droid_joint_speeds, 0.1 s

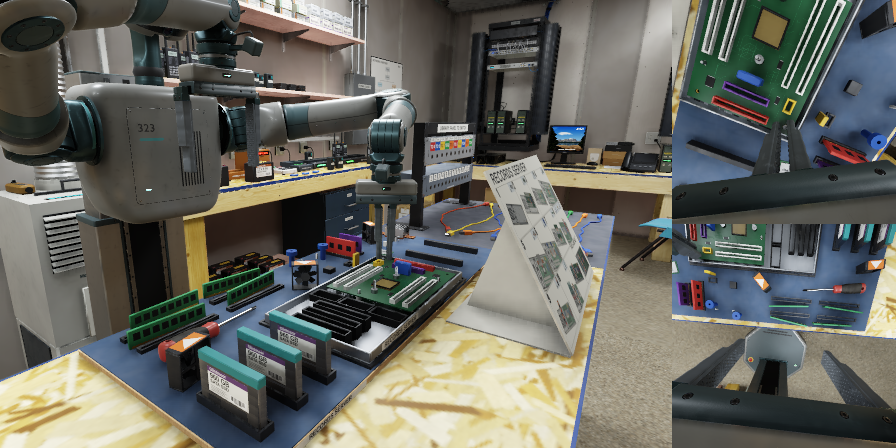R joints 109 19 -72 127 -61 97 -67, 361 -29 255, 0 0 -100, 0 -100 0, 128. L joints 103 49 -109 116 93 -78 -169, 540 254 42, 0 0 -100, -82 -57 0, 11. Torso joints 636. Camera 993 -475 325, -61 75 -24, 78 63 0

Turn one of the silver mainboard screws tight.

[0.02, 0.00, 0.02, -0.02, 0.03, 0.01, -0.01, 0.00, 0.12, 0.00, -0.10, 0.04, 0.05, 0.05, 2.10, 0.83, -0.013]
